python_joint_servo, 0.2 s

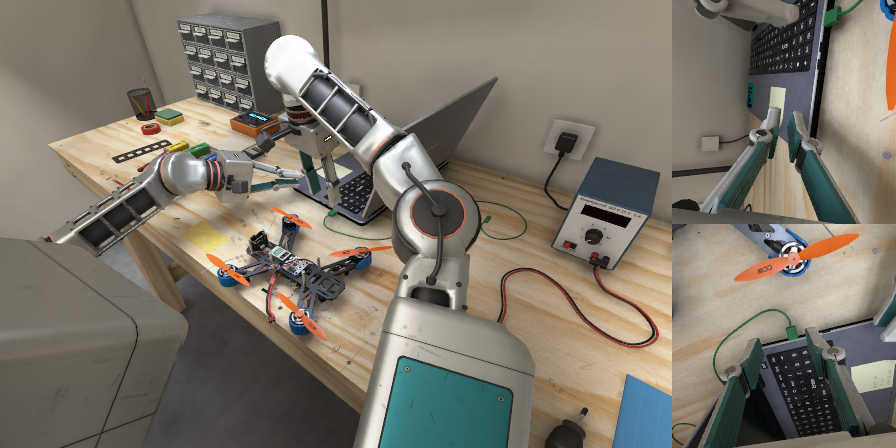R joints 163 22 -99 56 154 -138 135, 787 -277 93, 12 -13 -98, 78 63 1, 50. L joints 136 -4 -76 45 -85 44 -126, 896 -207 63, 42 -83 -37, -16 33 -93, 11. Torso joints 48. Camera 168 -259 504, 77 -5 -63, -9 -100 -3
right.servo_j([2.852, 0.387, -1.726, 0.969, 2.695, -2.406, 2.360])
right.gripper.move(0.050)
left.servo_j([2.382, -0.065, -1.327, 0.780, -1.481, 0.760, -2.197])
left.gripper.move(0.011)
torso.move(0.048)

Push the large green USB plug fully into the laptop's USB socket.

right.servo_j([2.898, 0.376, -1.756, 0.965, 2.772, -2.445, 2.393])
left.servo_j([2.414, 0.115, -1.353, 1.036, -1.515, 0.769, -2.058])
left.gripper.move(0.050)
